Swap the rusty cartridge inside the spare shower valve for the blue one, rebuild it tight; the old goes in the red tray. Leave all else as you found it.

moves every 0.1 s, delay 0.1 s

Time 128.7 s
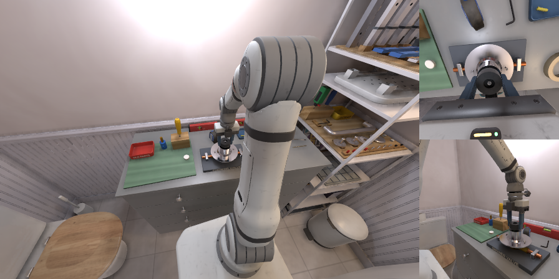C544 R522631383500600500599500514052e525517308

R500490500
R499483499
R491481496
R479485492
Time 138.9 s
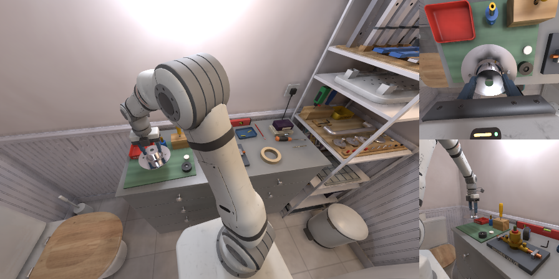C544 R432626364500600500598500519058e494523307

R460534492
R471541494
R483541496
R493534498
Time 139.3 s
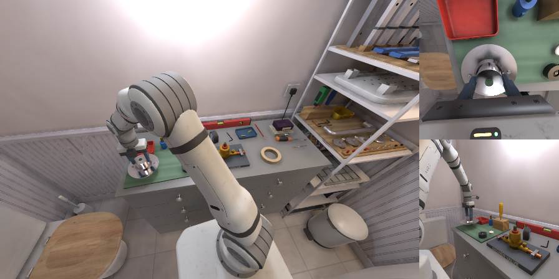C544 R416641361500600500598500519058e480531312

R499523500
R501514500
R501507500
hold
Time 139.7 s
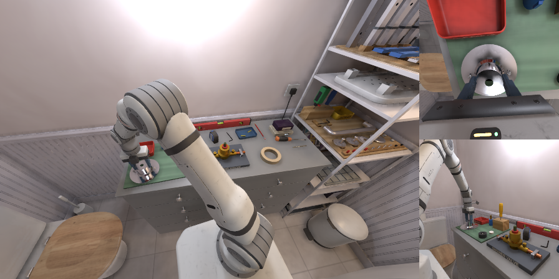C544 R415650360500600500598500519058e475536315

hold
R500499500
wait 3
R500500500500500500514
hold
hold
